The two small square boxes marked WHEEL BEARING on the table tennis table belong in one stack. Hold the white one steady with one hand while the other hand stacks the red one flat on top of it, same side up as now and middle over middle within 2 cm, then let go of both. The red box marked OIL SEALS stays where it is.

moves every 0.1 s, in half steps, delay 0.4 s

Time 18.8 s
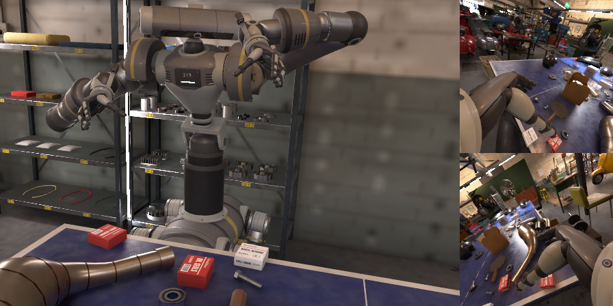C515 R423547505567539437430505428081t513490603i518589604m503590605r489590602l476588586e357567595 L515515486458558430414501552080t513510603i518411604m503411605r489410602l476412586e586483557

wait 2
Li501500500r500509501l500502501
Lm501500500r500536496l502520506
Li502500500m502500500r502553473l505545497
Lr502543457l506551473
Lr502519463l503531461
Ll501509472
Ll501500489
Lr500499496l501500495
R499502496501500502500 L495504491502504499500
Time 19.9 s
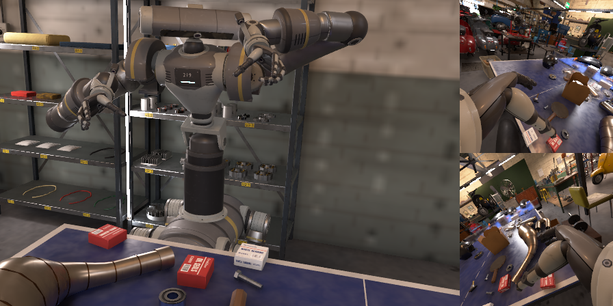C515 R423547505567539437430505428081t513490603i518589604m503590605r489590602l476588586e357567595 L515515486458558430414501552080t513510603i520411604m505411605r491464577l481459582e586483557

R500506492504500505500 L489512474502510501500
R500512485505498509500 L482524451505518503500
R500516479505496511500 L477536434507528502500
R501522473508496514500 L477544425507534502500
R502524468509496518500 L480548422506536500500
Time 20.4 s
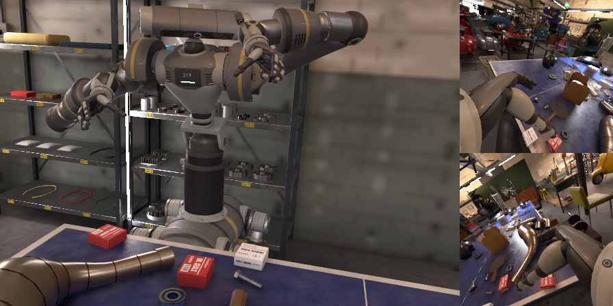C515 R423547505567539437430504428081t513490603i518589604m503590605r489590602l476588586e357567595 L515515485458559431415501553080t513511603i520411604m505411605r491466556l482468551e585483557

R502526468510494520500 L487552425504538499500
R502526468510494520500 L495556431501538498500
R502526468512494520500 L504558441499538496500
R504526470512494522500 L510558447496538495500
R503524472510492522500 L515560456496538493500
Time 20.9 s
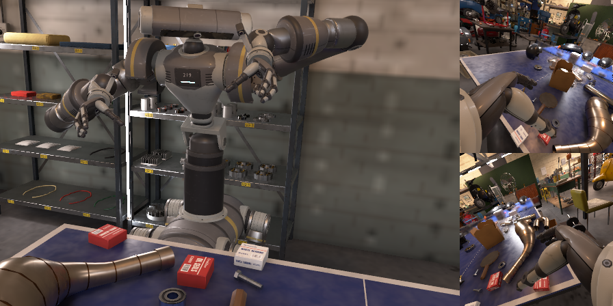C515 R423553499563553443432500426081t513490603i518589604m503590605r489590602l476588586e358566588 L508526467440562449433496574080t513511603i520411604m505411605r491466556l482468550e584488549

R503522474510492520500 L518560466498536492500
R503522474512492520500e506484469 L522560475497536490500
R506522476512492520500e506482469 L526558482497536490500
R504520476510490520500 L531558491497536490500
R502520479510490520500 L532554497497536490500
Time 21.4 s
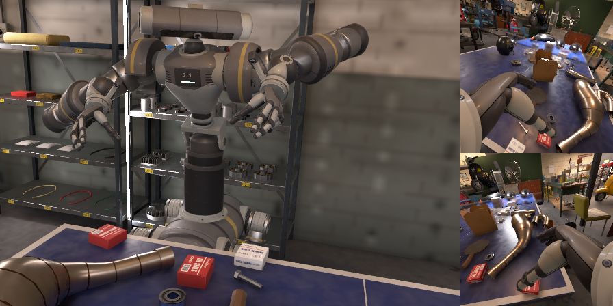C515 R423559492555568452437496422081t513490603i518589604m503590605r489590602l476588586e360564581 L509540454430565470459499591080t513511603i520411604m505411605r491466556l482468550e583492544

R502518479510492520500 L535554505499536490500
R504518478510492520500 L536554511500536492500
R503514482509492518500 L538550518502536491500
R503510487508492514500 L539546522502534491500
R499508490507494510500 L535536521502530493500
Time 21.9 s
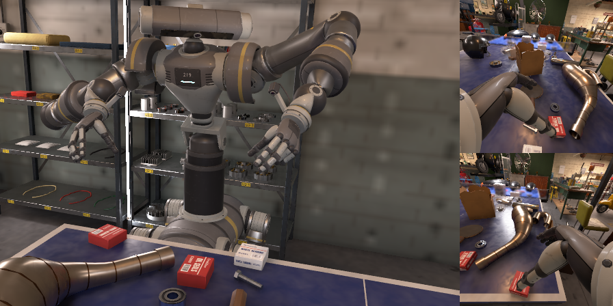C515 R424566486545581463445492417081t513490603i518589604m503590605r489590602l476588586e362560573 L517556451430571492491503600080t513511603i520411604m505411605r491466556l482468550e573484537

R500508492505496509500 L528528519503522495500
R500504494 L518516512501514498500
R499502498501498502500
hold
hold
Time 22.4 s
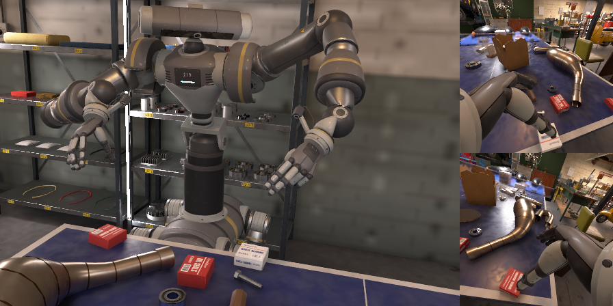C515 R424569482535590473452492413081t513490603i518589604m503590605r489590602l476588586e365558567 L527569456436576514523501597080t513511603i520411604m505411605r491466556l482468550e567486530

L500500500
R500512500502500499500e498506494 L500512500502500499500e503508497
R499532498e495528489 L499532498504500499500e504522491
R499548496504500499500e491550482 L499550496e506534484
R499546496e487558477 L499546496e507532490
R500526500498500501500e488546478 L500526500e510520499
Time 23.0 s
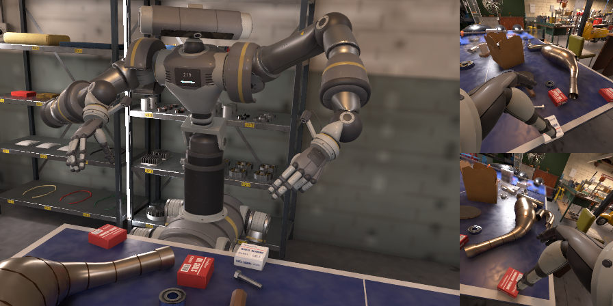C515 R424570481533591474454491412081t513490603i518589604m503590605r489590602l476588586e366557566 L529571458438576518529500596080t513511603i520411604m505411605r491466556l482468550e567487529

R501498504494500502500e492522486 L501500504496500501500
R501486504e498502494 L501488504
hold
hold
hold
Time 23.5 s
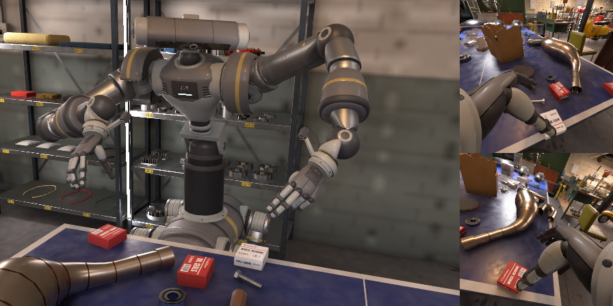C515 R424581480533591476454493412081t513490603i518589604m503590605r489590602l476588586e363569562 L529581458439576520529498596080t513511603i520411604m505411605r491466556l482468550e568495526

R504518499t500501500i500499500m500499500r500499500 L499518498t500499500i500503501m500501500
R506536498t500503501i500497501m500496500r500496500l500498501 L502536499t500497501m500504500
R509562495499500496500t500510503i500494502m500495501 L503564497500500500500t500491502i500506501m500506500r500500499
R512580492496500495500t500502501i500498501m500498500r500498500l500498501 L503582495t500498501i500501500m500502500r500500499
R517594493496500495500e515540525 L496596499500502500500r501500500
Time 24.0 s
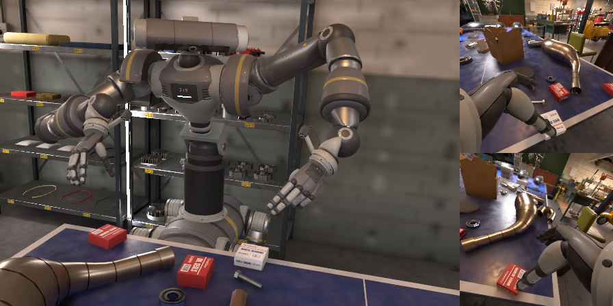C515 R424579481533591474454491412081t513490603i518589604m503590605r489590602l476588586e363569561 L529580458438576519529500596080t513511603i520411604m505411605r491466556l482468550e569494527

R519598493496500495500e517538522 L488598501r500500501
R518588491496500495500 L481588505
R516574489t500502500m500499500r500499500l500501499 L475572507t500498500i500503500m500502500
R512552490i500497500m500497500r500497500l500499501 L477550506t500496501i500502501r500500499
R509536493t500507501i500498500m500498500l500498501 L483532507t500489502i500505501m500505500r500500498l500499499
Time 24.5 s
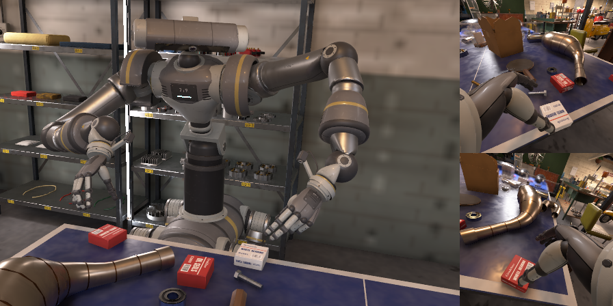C515 R427596479535590473454491412079t513494605i518585606m503586605r490586602l476586587e366577566 L529597457438576519530500595079t513506604i520415605m505415605r492466555l482468550e571507522

R505518496t500501500i500502500r500499500l500501499 L491516505t500499500i500501500m500501500r500500499l500499500
Ri500500499m500499500l501500500 Lt500495500i500503500m500502500l500500499
Ri500499500l500499501 Lt500504499i500498499m500499500r500500501l500500501
Rt500500499m500498500r500498500l500494503 Lt500503499i500499499m500502500
Rt500504500i500497500m500495500r500495500l500493503 Lt500500499i500503499m500505500
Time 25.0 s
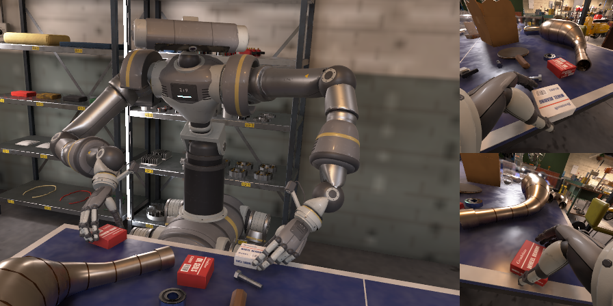C515 R431613477537588472454491412074t513497605i518583606m503584605r490584602l476585587e371584568 L524614459438576519530500595073t513502605i520417606m505417605r492466555l482467550e570521518

Rt500508500i500493500m500492500r500492500l500492503 Lt500494500i500507500m500508500
Rt500506500i500491500m500495500r500495500l500494502 Lt500495500m500505500
Rt499500500i500496500m500495500r500495500 Lt500495500i500506500m500505500
Rt500505500i500499500m500499500r500495500 Lt500494501i500504501m500503500l500500499
Rt501519500i500494501m500496500 Lt500482500i499509500m500508499r500500498l500500498
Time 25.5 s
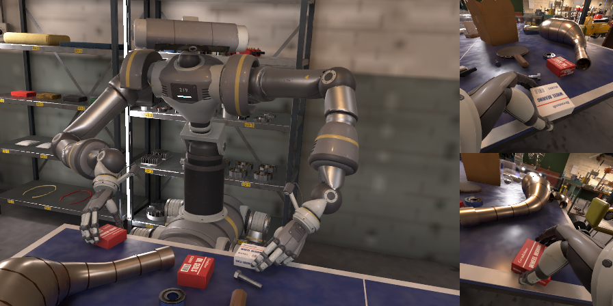C515 R431614477537588471454491412071t513498604i518582606m503581605r490581602l477580590e371585568 L523615459438576519530500595070t513502605i520419605m505420605r492466556l482467550e571521518

Rt502531497i500488500m500494499l501498500 Lt501470497i499514500m500513498
R502498499t501533496i500485500m500492499r500496500 Lt502468496i499515499m500515498r500500497l501500498
R508484498t500532495i500483499m500491499r500495500l501497501 Lt502468495i499516499l501499498
R516468498l500497501 Lm500516497r500500498
R532448495499498498500e510486470 Li499517499r500500498l500500498
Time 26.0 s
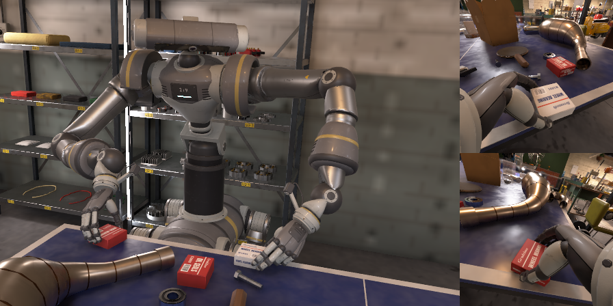C515 R431614477537588471454491412061t514503605i518576606m503576605r489575602l476575591e371585568 L523615459438576519530500595060t513498605i520425605m505425605r492466554l482467549e571521518

R549438490t499532495l501498500e521484455 Lr500500498l500500498
R571442486500496500500e539488446
R587456484501494502500e557494443 Lt502470496i499516499m499515498r500500498l500500498
R597472483500492500500e567498444
R601486482500492500500e573500449 Lt502471497i499515499m499514498r500499498l500499498
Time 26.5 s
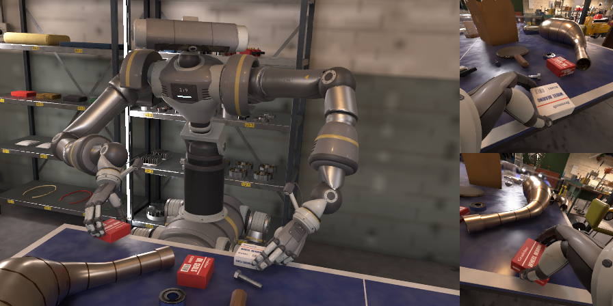C515 R435607476538588471454491412059t514503605i518576605m503575605r489574602l476574592e372584565 L523615459439576519530500595059t513497605i520425605m505425605r492466552l482466547e571521518

R603494482500494500500e578500453 Lt502472497m500514498
R603496482500494500500e581498457
R603498484500494500500e580496461 Lr500499499
R603498482500494500500t498532494m501491499r501495500l500498501e582492465
R603496482500492500500e582484467
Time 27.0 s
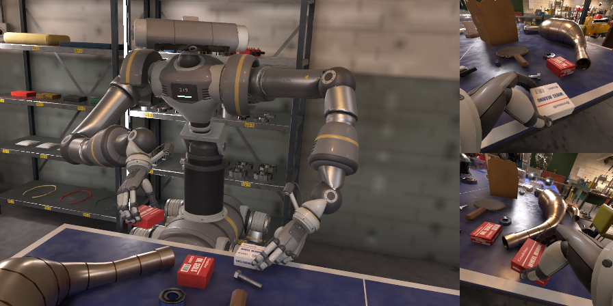C515 R457597472539588474459491409059t514503605i518576605m503575605r489574602l477574591e387582551 L523615459439576519530500595059t513497605i520425605m505425605r492466549l482466544e570521518

R603498482500492500500e572462461
R603500482500494500500t499531495i500485499m500492499e566440453
R601502482500494500500t499529497i500487500r500496500l501498500e566430455
R595510482499494498500t498526497i499488500m500493499e570432462 L500500500500502500500
R584516481t498524498i499489500m500494500e572438474
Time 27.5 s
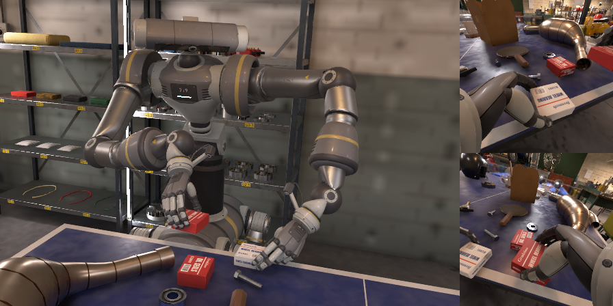C515 R485597468541588477464492407060t513503604i518575605m504575605r490574602l476575591e409580540 L523615459439576519530500595059t513497605i520425605m505425605r492465547l482465543e571521518

R560522485500498500500i500490500e561464489
R537520490t499523498e544490500
R515514496t499526497i500488500e522502504 L500500500
Rt500529497i500487500m501493499e507502502
Rl500497501
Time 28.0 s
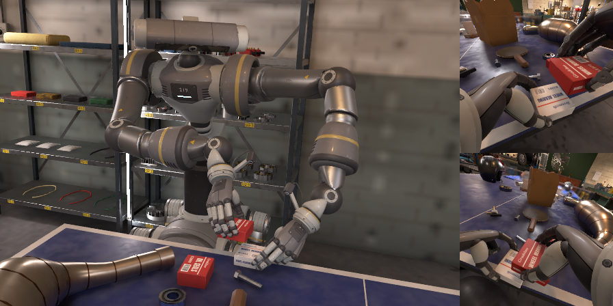C515 R511599463542588478469492405060t512503604i517575605m503575605r489574602l477575591e428563530 L523615459439577520531500595059t513497605i520425605m505425605r492465547l482465543e570521518

hold
R500500500
R504508499
R508516500t500530496i500486500l501498500
R508518500498500499500
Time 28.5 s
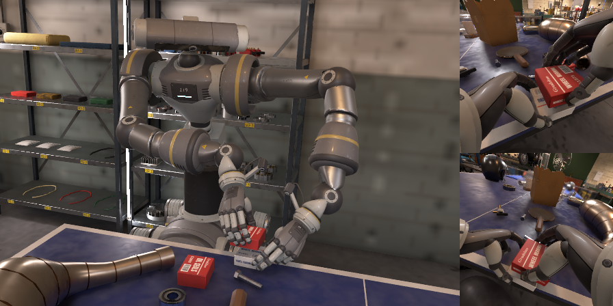C515 R516602461542588479470492405060t512503604i518575605m504575605r489575602l476575591e434562531 L523615459439576520531500595059t513497605i520425605m505425605r492465547l482465543e570521518

R504516499
R502514499
R504512501t500524498i499489500m500494500r501497500
R504508501t500508500i500496500m500498500r500499500l500499500
Rt500499500i500501500m500501500r500501500l500501500
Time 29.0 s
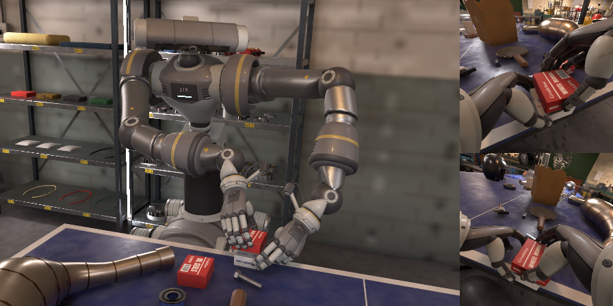C515 R517604461543588478470491405060t512503604i518575605m504575605r489575602l477575591e436563531 L523615459439576520531500595059t513497605i520425605m505425605r492465547l482465543e570521518

hold
Ri500501500m500501500r500501500l500501500
Rt500499500m500501500r500501500l500501500
Rt500497500i500503500m500503500r500503500l500504499
Rt500494500i500506500m500506500r500507500l501505498
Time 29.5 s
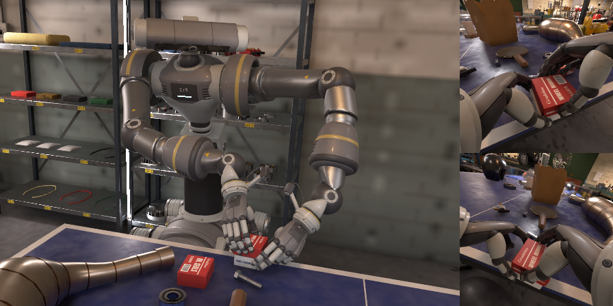C515 R518607461543588478469491405062t513502604i518576605m504576605r490575602l477575591e437565532 L523615459439576520531500595059t513497605i520425605m505425605r492465547l482465543e570521518

Rt500496500i500507500l500506497
Ri500503500m500503500l500503499
R498498499t500499500m500502500r500502500l500503499
R492486502t500497500i500501500m500503500r500503500l500502499
R484470509l500502499
R469452517e452484484
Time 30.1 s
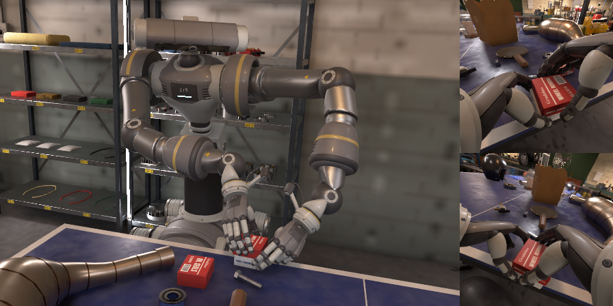C515 R518607461543588478470491405075t512496604i518584605m504582605r489582602l477581589e437565532 L523615459439576520531500595059t513497605i520425605m505425605r492465547l482465543e570521518

R454442527e433480483 Lt502478499i499510500m500510499r500499500
R440442539e418486490 Lt501493500i500504500m500503500
R431450550e412494498 Lt500501500i500499500m500499500r500501500
R430458553e413484499 Lr500501500
R433464550e421480501 Li500499500m500499500
